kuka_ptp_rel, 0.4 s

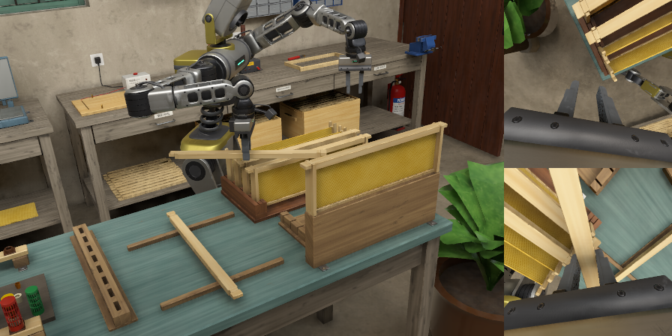R joints 87 107 -82 133 -86 93 16, 249 -405 219, 0 -1 -100, 17 -99 1, 25. L joints 119 3 -123 61 -49 82 141, 525 24 302, 0 1 -100, -100 -9 0, 30. Torso joints 450. Base. Camera 682 -1690 801, -28 86 -42, 96 28 -6

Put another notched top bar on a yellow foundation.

R: PTP_REL {A1 -1.17, A2 -19.36, A3 3.61, A4 3.10, A5 1.11, A6 2.51, A7 7.32}
R: GRIP(15.2)
